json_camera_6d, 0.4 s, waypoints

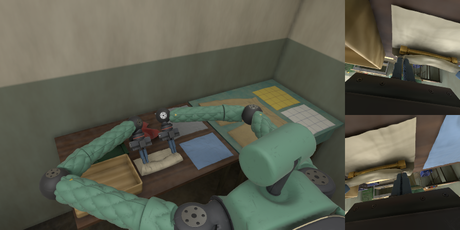R 7 203 1375, 28 96 -1, 87 -25 42, 2. L -145 248 1303, 28 96 -2, 87 -25 42, 6. Camera 1073, 7 -78 -62
{"right": {"position": [0.007, 0.203, 1.375], "rotation": [-0.399, 0.130, 0.908, 0.872, -0.251, 0.420], "gripper": 0.002}, "left": {"position": [-0.145, 0.248, 1.303], "rotation": [-0.398, 0.136, 0.907, 0.873, -0.247, 0.420], "gripper": 0.006}}

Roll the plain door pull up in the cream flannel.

{"right": {"position": [-0.003, 0.216, 1.402], "rotation": [-0.361, 0.253, 0.898, 0.872, -0.250, 0.421], "gripper": 0.005}, "left": {"position": [-0.154, 0.260, 1.330], "rotation": [-0.361, 0.258, 0.896, 0.873, -0.244, 0.422], "gripper": 0.005}}
